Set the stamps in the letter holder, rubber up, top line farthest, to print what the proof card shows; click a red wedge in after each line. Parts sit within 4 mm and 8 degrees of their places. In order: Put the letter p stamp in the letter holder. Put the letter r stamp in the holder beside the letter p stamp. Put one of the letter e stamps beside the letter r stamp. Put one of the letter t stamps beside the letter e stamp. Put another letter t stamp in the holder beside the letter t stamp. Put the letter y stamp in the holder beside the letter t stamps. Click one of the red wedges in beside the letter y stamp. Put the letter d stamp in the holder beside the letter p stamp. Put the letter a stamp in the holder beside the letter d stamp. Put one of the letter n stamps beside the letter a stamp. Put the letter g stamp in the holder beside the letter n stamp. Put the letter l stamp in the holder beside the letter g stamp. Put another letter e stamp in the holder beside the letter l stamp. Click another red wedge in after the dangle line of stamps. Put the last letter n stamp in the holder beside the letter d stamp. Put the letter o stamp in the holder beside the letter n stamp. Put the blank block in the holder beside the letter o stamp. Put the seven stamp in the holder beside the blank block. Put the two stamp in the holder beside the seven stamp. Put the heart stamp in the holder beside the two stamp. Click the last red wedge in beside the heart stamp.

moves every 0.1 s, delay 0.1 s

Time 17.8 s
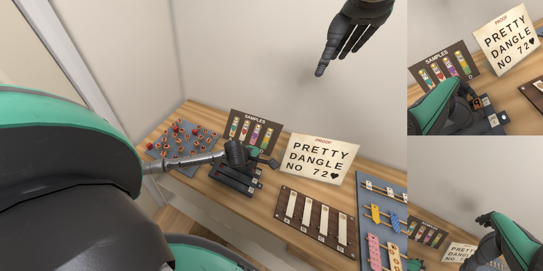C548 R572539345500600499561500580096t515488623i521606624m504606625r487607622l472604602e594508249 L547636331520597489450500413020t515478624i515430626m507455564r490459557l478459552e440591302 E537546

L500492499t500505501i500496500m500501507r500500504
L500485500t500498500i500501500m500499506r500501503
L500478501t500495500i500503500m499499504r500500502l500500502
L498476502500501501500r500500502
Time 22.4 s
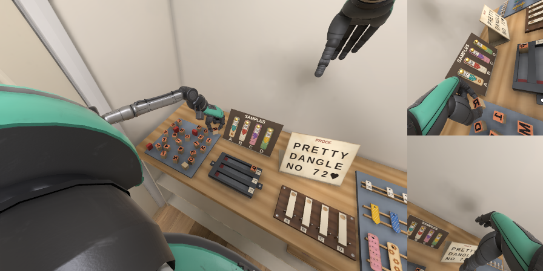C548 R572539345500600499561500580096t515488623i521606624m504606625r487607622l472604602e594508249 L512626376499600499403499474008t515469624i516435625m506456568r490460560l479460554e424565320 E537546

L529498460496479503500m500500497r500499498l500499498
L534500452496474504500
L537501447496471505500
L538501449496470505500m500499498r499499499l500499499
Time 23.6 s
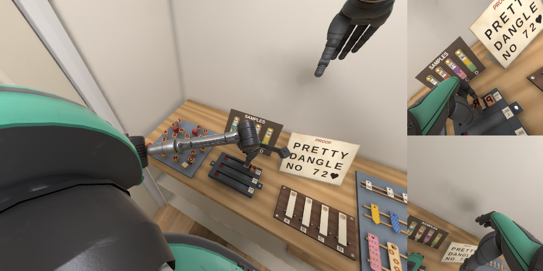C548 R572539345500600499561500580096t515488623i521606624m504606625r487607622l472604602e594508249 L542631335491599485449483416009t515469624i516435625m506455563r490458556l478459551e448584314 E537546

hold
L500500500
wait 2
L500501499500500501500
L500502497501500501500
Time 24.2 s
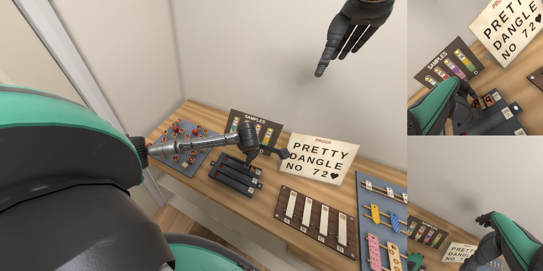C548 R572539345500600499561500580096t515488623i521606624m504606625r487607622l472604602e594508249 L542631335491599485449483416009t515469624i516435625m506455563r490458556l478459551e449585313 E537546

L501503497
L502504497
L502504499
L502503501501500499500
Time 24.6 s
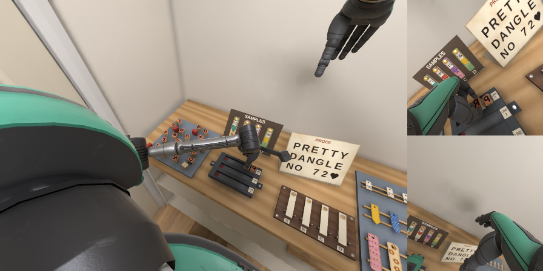C548 R572539345500600499561500580096t515488623i521606624m504606625r487607622l472604602e594508249 L543633334490599486449483416009t515469624i516435625m506455563r490458556l478459551e449585313 E537546

L501503500503500498500
L500504497506500497500
L500504496508501496500
L499504496508501495500e490500497
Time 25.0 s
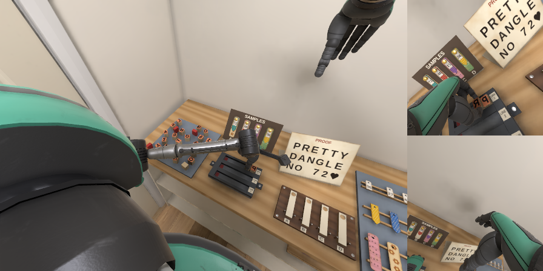C548 R572539345500600499561500580096t515488623i521606624m504606625r487607622l472604602e594508249 L543634334493599491449488415009t515469624i516436625m506455563r490458556l478459551e448586312 E537546

L499504496507500495500e490500497
L499503497505500496500
hold
hold
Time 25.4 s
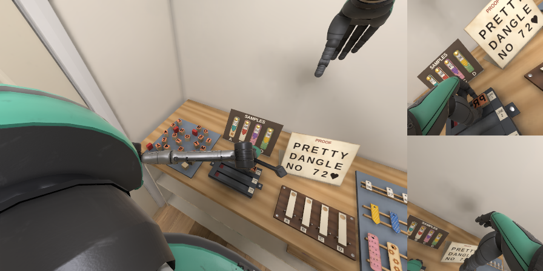C548 R572540345500600499561500580096t515488623i521606624m504606625r487607622l472604602e594508249 L543636333500600501448500415009t515469624i516436625m506455563r490458556l478459551e444586310 E537546

L500501500t501489497i502511497r500499500
Lt500496499i500504499
L500501500t500501500i500499500r500501500
Lt500501500i500499500r500501500
Lt500502500i500499500
Lt500502500i500498500
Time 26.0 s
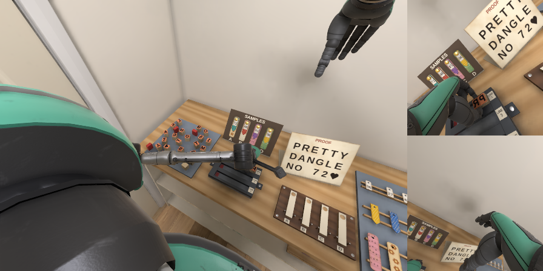C548 R572540345500600499561500580096t515488623i521606624m504606625r487607622l472604602e594508249 L543636333500600501447501415011t515471624i515434625m506455563r490458556l478459551e444586310 E537546

L500498499t500506500i500495500m500500501r500500501l500500501
L500497499t500510500i500493500m500501506r500500503l500500503
L500495500m500502507r500501503l500501503
L499492500t500504500m500501507r500501507l501502505
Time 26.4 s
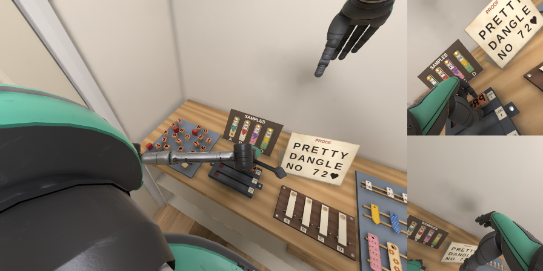C548 R572540345500600499561500580096t515488623i521606624m504606625r487607622l472604602e594508249 L543636332500600501447501415020t515477624i515429625m506456565r490459558l478459552e444586310 E537546

L499486500m500500506
L499480500l500500503
L498478501500499501500r500500502l500500502
L494480503l500500502
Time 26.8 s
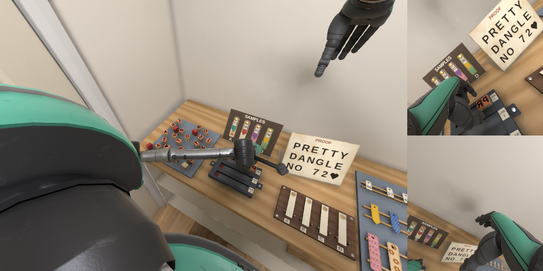C548 R572540345500600499561500580096t515488623i521606624m504606625r487607622l472604602e594508249 L543629333500600501448501415025t515481624i515426625m506457573r490460564l478460558e444585312 E537546

L484486509501497501500r500500501
L472493516501495502500
L459498523501494504500e469483505
L451500528502493504500e463477505
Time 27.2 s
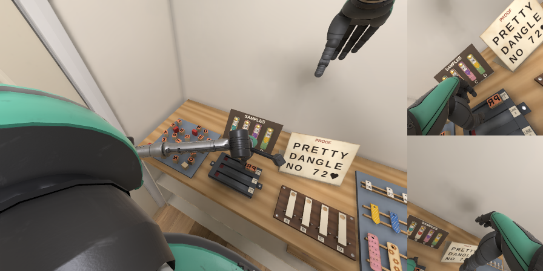C548 R572540345500600499561500580096t515488623i521606624m504606625r487607622l472604602e594508249 L536624337498600502451501413025t515481624i515426625m506457574r490460566l478461559e439582313 E537546

L446500531502492504500m500500501e461473503
L445500531502491505500e462471502
L444500532502491505500
L445500532501492505500
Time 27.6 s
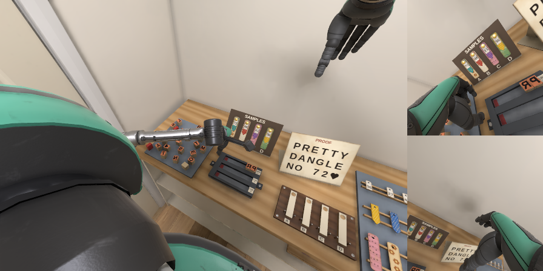C548 R572539345500600499561500580096t515488623i521606624m504606625r487607622l472604602e594508249 L514624349491600504462501408025t515481624i515426625m506457574r490460566l478461559e423571314 E537546

L445499532501492505500
L445500532501491505500
L445500532501491505500
L446501532501492505500
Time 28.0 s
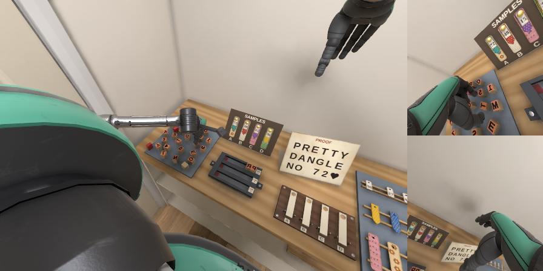C548 R572539345500600499561500580096t515488623i521606624m504606625r487607622l472604602e594508249 L489624363484599505474500404025t515481624i515426625m506457574r490460566l478461559e410555314 E537546

L452504528501492505500
L460507523501493504500
L472509516500496503500
L484510509500498502500
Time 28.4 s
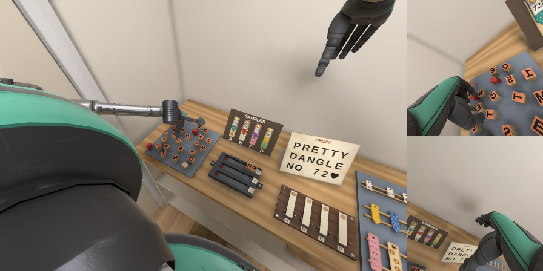C548 R572539345500600499561500580096t515488623i521606624m504606625r487607622l472604602e594508249 L469626375477597504485500401025t515481624i515426625m506457574r490460566l478461559e406543314 E537546

L494509503
L499507500
hold
L500501500
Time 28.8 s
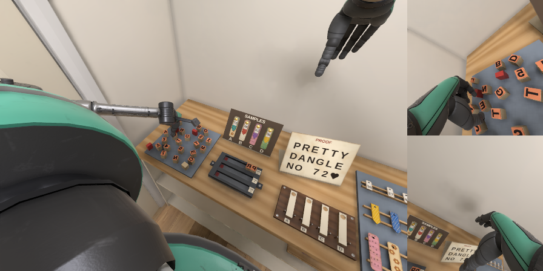C548 R572539345500600499561500580096t515488623i521606624m504606625r487607622l472604602e594508249 L464630378476597503487500401025t515481624i515426625m506457574r490460566l478461559e406544314 E537546

hold
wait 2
L500503500t500495500i500504500
L499507499
L499510499500499499500i500504500
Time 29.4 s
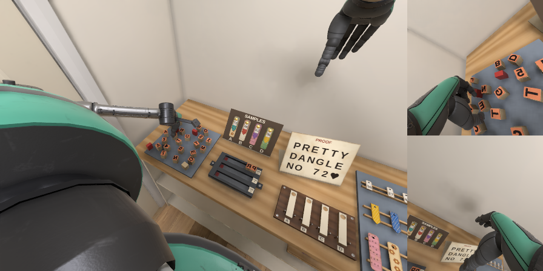C548 R572539345500600499561500580096t515488623i521606624m504606625r487607622l472604602e594508249 L464630378476597503487500401023t515480624i515427625m506457574r490460566l478461559e406545314 E537546

L500510499t500496500i500504500
L500509500i499504500
L500507500t500497500i499504500
L500504500t500496500i500504500
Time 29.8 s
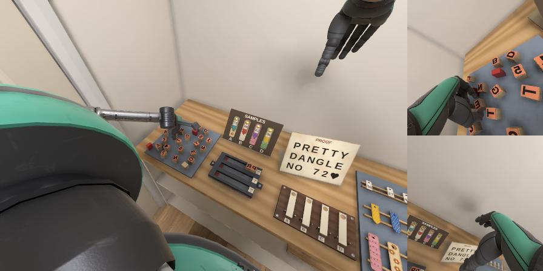C548 R572539345500600499561500580096t515488623i521606624m504606625r487607622l472604602e594508249 L464634378476597503488500401015t515474624i515432625m506457574r490460566l478461559e406548313 E537546

L500502500i500505500
L500501500t500496500i501505500
Lt500498499i500502499
Lt501493498i501507498m500500498r500500499l501500499
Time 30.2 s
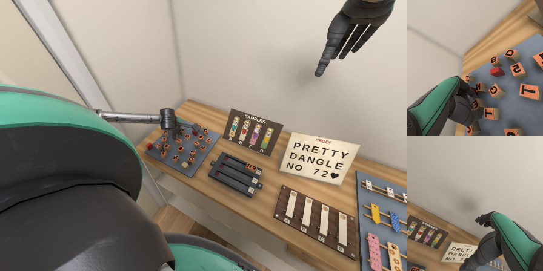C548 R572539345500600499561500580096t515488623i521606624m504606625r487607622l472604602e594508249 L464636378476597503487500401011t515472624i515435626m506457574r490460566l478461559e406549313 E537546

L500499500t501488497i502512496m500500497r500500497l501500497
L500497500t501487496i502513496m500500497
L500493500t501486496i502513496m500500497r500500497l500500497
L500485500m500500497r500500497
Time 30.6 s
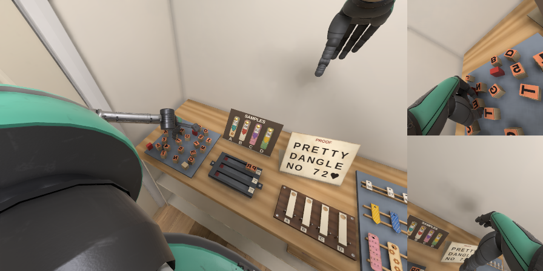C548 R572539345500600499561500580096t515488623i521606624m504606625r487607622l472604602e594508249 L464636378476597503488500401009t515471624i516437625m506457572r490460563l479461557e406549313 E537546

L501479499m500500497r500500497l500499498
L503477498500501500500m500500497r500500497l501499498
L507478496
L518485490499503501500m500500497r500499497l500499498
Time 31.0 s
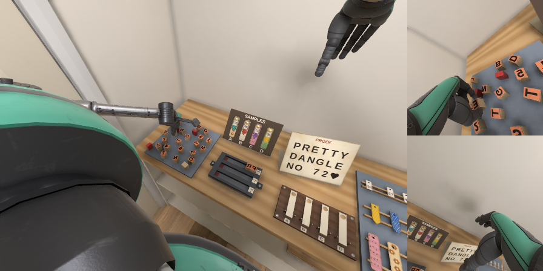C548 R572539345500600499561500580096t515488623i521606624m504606625r487607622l472604602e594508249 L465628377476597503487500401009t515470624i516437625m507457568r490460560l479460554e405543314 E537546

L531493483498505502500
L545498476497507502500m500500497l500499498
L555499471496509502500m500499498r499499499l500499499e523544504
L560500468496510502500
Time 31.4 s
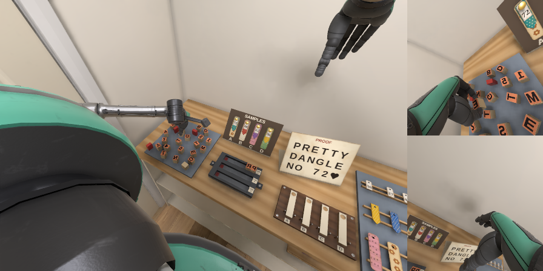C548 R572539345500600499561500580096t515488623i521606624m504606625r487607622l472604602e594508249 L480624369474597502479496402009t515470624i516436625m507456564r490459557l479458551e411555315 E537546

L561500467496510501500
L560501467496510501500m500499499r500498499
L560500468496510501500
L561500468496510501500
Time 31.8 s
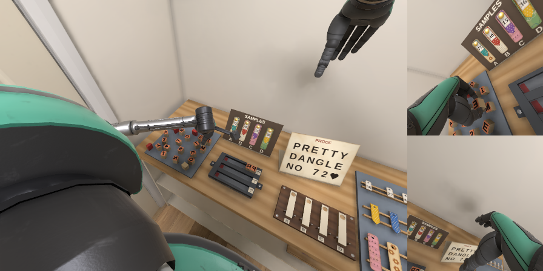C548 R572540345500600499561500580096t515488623i521606624m504606625r487607622l472604602e594508249 L503624357473596500466491406009t515470624i516436625m507455563r490458556l478458551e423570316 E537546

L560501467496510501500e552524503
L555505470496509501500e549518502
L548508474497507500500e543514498
L534511481498505500500
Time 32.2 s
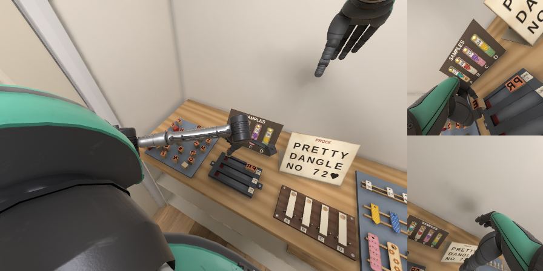C548 R572539345500600499561500580096t515488623i521606624m504606625r487607622l472604602e594508249 L530625342470595498452484414010t515470624i516436625m507455563r490457556l478458551e449582317 E537546

L521512488
L510511494
L504508497
hold
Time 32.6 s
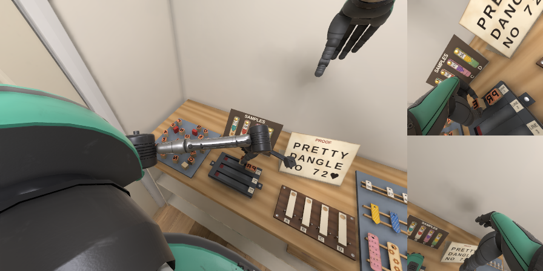C548 R572539345500600499561500580096t515488623i521606624m504606625r487607622l472604602e594508249 L539630337470595498450483415010t515470624i516436625m507455563r490457556l478458551e455584315 E537546

L500501500t503487496
L500500500
hold
hold
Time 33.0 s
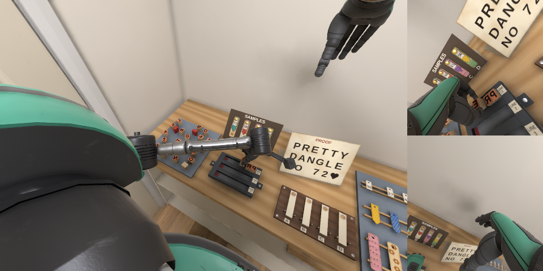C548 R572539345500600499561500580096t515488623i521606624m504606625r487607622l472604602e594508249 L539631337470595498450483415010t516470624i515436625m507455563r490457556l478458551e455584315 E537546

Lt500487497
L500501499
L501503498500499499500
L501505498
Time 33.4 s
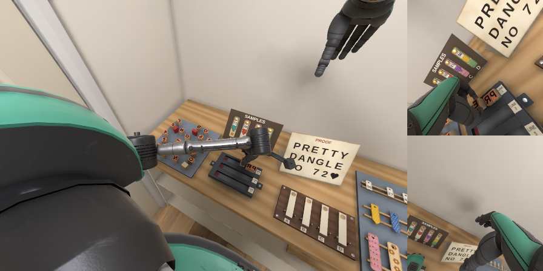C548 R572539345500600499561500580096t515488623i521606624m504606625r487607622l472604602e594508249 L539631337470596498450483415010t516470624i515437625m507455563r490457556l478458551e455584315 E537546

L501505499
L502504500
L502503500502500499500
L501502499504500497500
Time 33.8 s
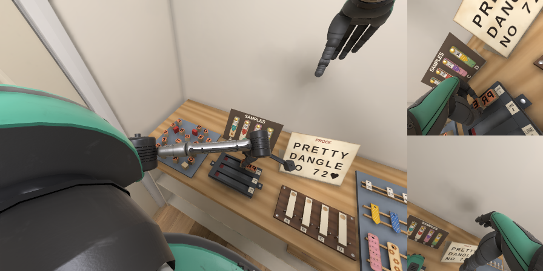C548 R572539345500600499561500580096t515488623i521606624m504606625r487607622l472604602e594508249 L540634336471596498450483415010t516470624i516437625m507455563r490457556l478458551e455585314 E537546

L500503497506500496500
L499504496508500495500
L499505496509500495500
L499504497507500496500
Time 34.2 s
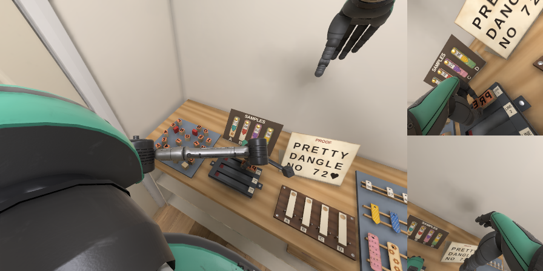C548 R572539345500600499561500580096t515488623i521606624m504606625r487607622l472604602e594508249 L540635336476597506449493414010t515470624i516437625m507455563r490457556l478458551e453586313 E537546

L500502498
hold
hold
L500501499t501492498i501507498
Lt500499500i500501500
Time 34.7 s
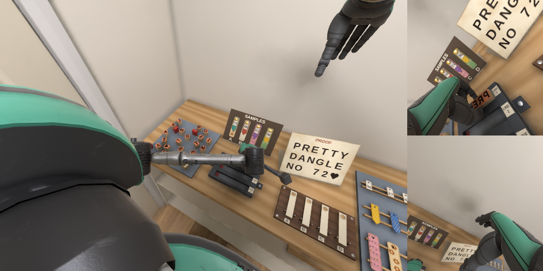C548 R572539345500600499561500580096t515488623i521606624m504606625r487607622l472604602e594508249 L540636335480597512449500414010t515470624i515437625m507455563r490457556l478458551e451587312 E537546

Lt500501500i500499500
L500501500t500502500i500499500
Lt500502500i500499500
L500500500t500503500i500498500
L499499499t501510500i500492500m500501504r500501502l500501501
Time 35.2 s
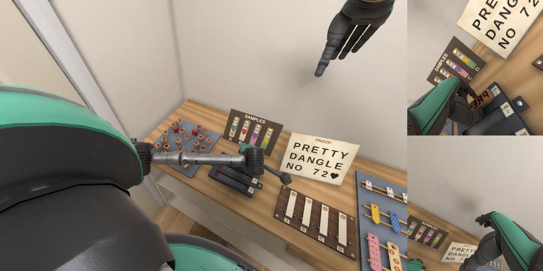C548 R572539345500600499561500580096t515488623i521606624m504606625r487607622l472604602e594508249 L540636335480597512449500414013t515472624i515434625m507455563r490457556l478458551e451587312 E537546

L499497499t501511500i500491500m500501506r500502506l501502505
L500495500t500507500i500494500m500500506r500501504l500501503
L500492500t500501500m500500506r500502506l500502505
L500486500m500501505r500501505l500501504
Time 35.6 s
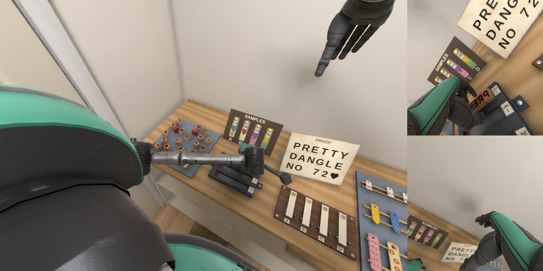C548 R572539345500600499561500580096t515488623i521606624m504606625r487607622l472604602e594508249 L540635335480597512449500414027t515482624i515425625m507456568r490458560l479460555e451587312 E537546

L499480500m500501504r500502503l501501503
L497478501500498500500r500500502l501500502e500494507
L493480503500496499500
L483486509499490498500
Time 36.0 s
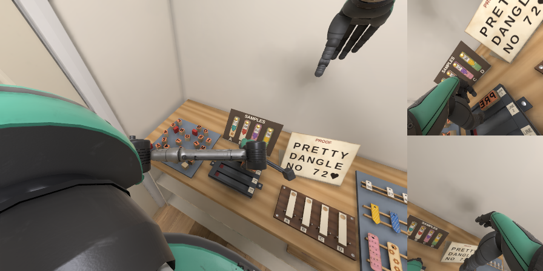C548 R572539345500600499561500580096t515488623i521606624m504606625r487607622l472604602e594508249 L539628335480597512450500413025t515481624i515425625m507457574r490460565l479461559e451585313 E537546

L470493515498483498500
L456498521498475497500
L446500526499469495500
L441500528500465494500e466492495
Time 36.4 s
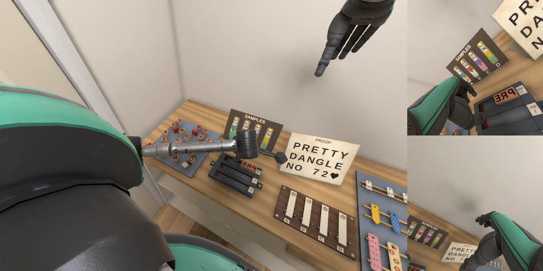C548 R572539345500600499561500580096t515488623i521606624m504606625r487607622l472604602e594508249 L527624341482598505472500404025t515481624i515425625m507457574r490460566l479461559e443584313 E537546

L439499529500465495500
L439499529500465495500
L439500529501464495500
L439501528502464495500
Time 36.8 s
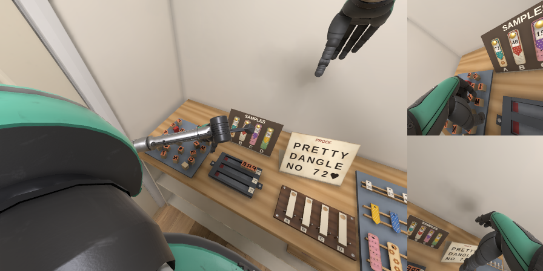C548 R572539345500600499561500580096t515488623i521606624m504606625r487607622l472604602e594508249 L502624353490599497523500403025t515481624i515425625m507457574r490460566l479461559e429580310 E537546

L440502527503465496500e477489493
L446504525503469497500
L455506521503474498500
L470509513502483498500
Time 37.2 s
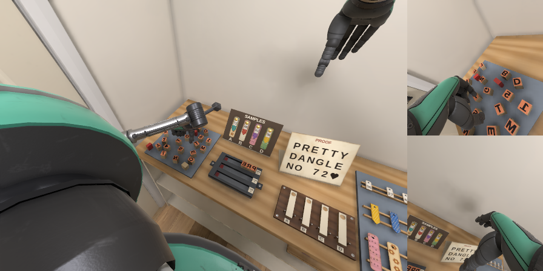C548 R572539345500600499561500580096t515488623i521606624m504606625r487607622l472604602e594508249 L477625364498600498567500426025t515481624i515425625m507457574r490460566l479461559e419576307 E537546

L483510508501490499500
L493509503i500501500
L499507501
L500504500
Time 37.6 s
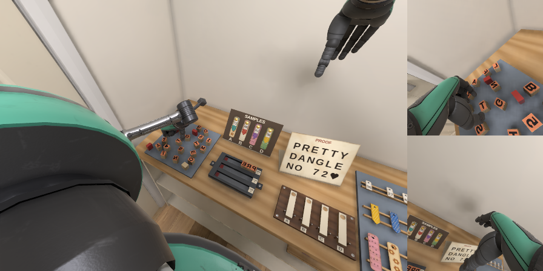C548 R572540345500600499561500580096t515488623i521606624m504606625r487607622l472604602e594508249 L468629368501600499580499439025t515481624i515425625m507457574r490460566l479461559e418576305 E537546

hold
hold
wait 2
L501504500t500495500i500505500
L501508500501499500500
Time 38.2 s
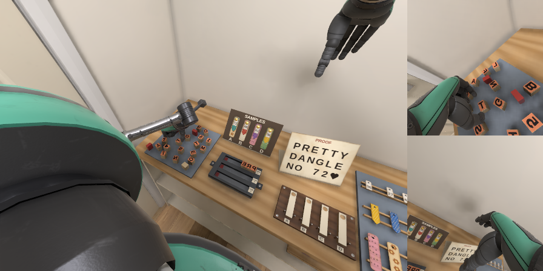C548 R572539345500600499561500580096t515488623i521606624m504606625r487607622l472604602e594508249 L468630368500600500579500439025t515481624i515426625m507457574r490460566l479461559e418577305 E537546

L501510499i500505500
L500509499t500496500i500505500
L500508500t500496500i500505500
L500507500t500496500i500505500
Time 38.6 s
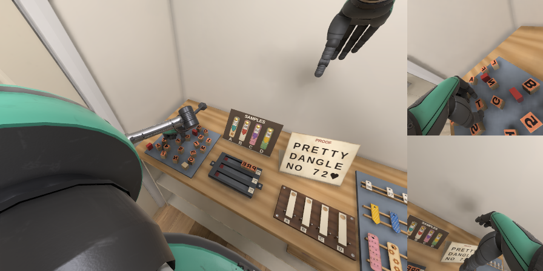C548 R572540345500600499561500580096t515488623i521606624m504606625r487607622l472604602e594508249 L469634368500600500580500440017t515476624i515432626m507457574r490460566l479461559e419578304 E537546

L500505500t499496500i500505500
L500503500t499496500i500506500
Lt500497499i500504499
Lt501492498i501509497m500500498r500500498l500500498
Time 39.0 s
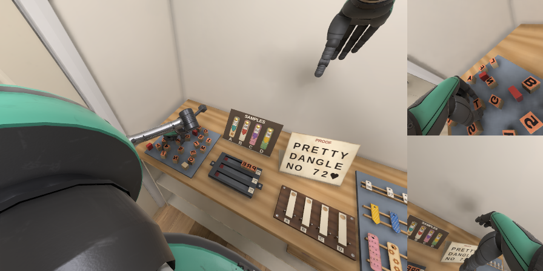C548 R572539345500600499561500580096t515488623i521606624m504606625r487607622l472604602e594508249 L469636368500600500580500440011t515473625i515437626m507457574r490460566l479461559e419579304 E537546

Lt502486496i503513495m500500497r500500497
Li502513495m500500497r500500497l501500497
L500497500t502484496i502514496m500500497r500500497
L500493500m500500497r500500497l501499498
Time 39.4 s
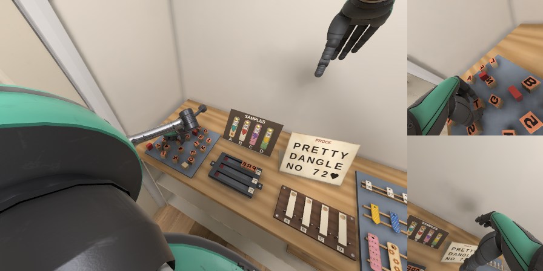C548 R572540345500600499561500580096t515488623i521606624m504606625r487607622l472604602e594508249 L469636368500600500580500440010t515472624i516438625m507456571r490460563l479461557e419579304 E537546

L500485500m500500497r500500497l500500498
L500478499500501501500t501486496m500500497r500500497l500500498
L503476498500502501500
L507479497499505500500i502515495m500500497r500499497l500499498
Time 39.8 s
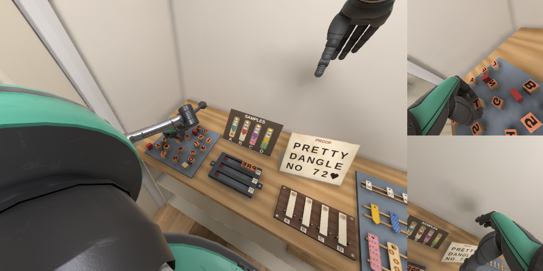C548 R572539345500600499561500580096t515488623i521606624m504606625r487607622l472604602e594508249 L469631368500600500580500439009t515471624i515438626m507456568r490460560l479460554e418577305 E537546

L520486492498513501500e500494507
L534493486498521501500m500500497l500499498
L548498480496531501500m500499498r499499499
L557500475495538501500
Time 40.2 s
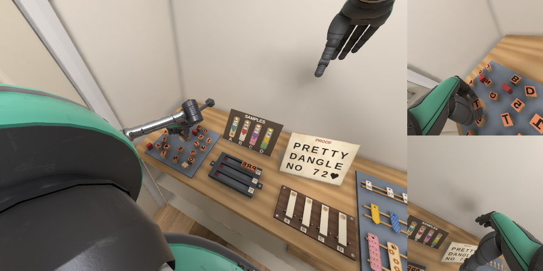C548 R572539345500600499561500580096t515488623i521606624m504606625r487607622l472604602e594508249 L477624365499600499567500426009t515471624i515438626m507456564r491459557l479459552e419576307 E537546

L562499474495542500500
L564500473494544499500r500498499l500499499
L564501473493544499500e521505510
L564502473493542498500e525505511
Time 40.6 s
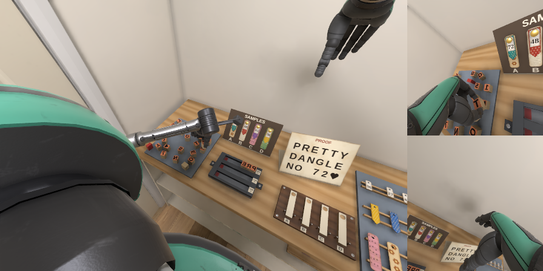C548 R572539345500600499561500580096t515488623i521606624m504606625r487607622l472604602e594508249 L502624354495600492514493401010t515471624i515438626m507455563r490458556l478459551e425578310 E537546

L559504475493538497500
L551508478494532497500
L537511484496522498500
L523512489497512498500
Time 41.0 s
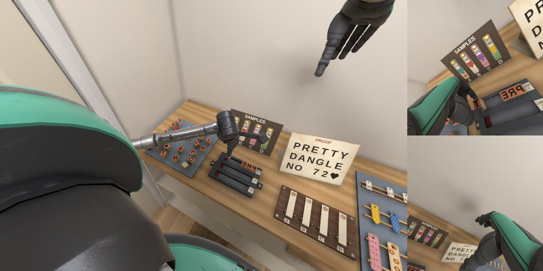C548 R572539345500600499561500580096t515488623i521606624m504606625r487607622l472604602e594508249 L527626343491599487459484410010t515471624i515438626m507455563r490457556l478458551e437581314 E537546

L512511494498505498500
L505508497
L501505499
hold
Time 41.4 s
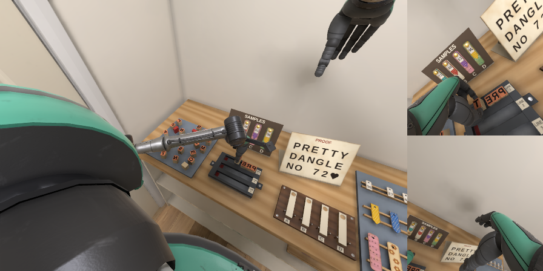C548 R572539345500600499561500580096t515488623i521606624m504606625r487607622l472604602e594508249 L534631340491598485449482416010t515471624i515438626m507455563r490457556l478458551e441583313 E537546

hold
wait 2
L500501500
L501502500501500499500
L501504499
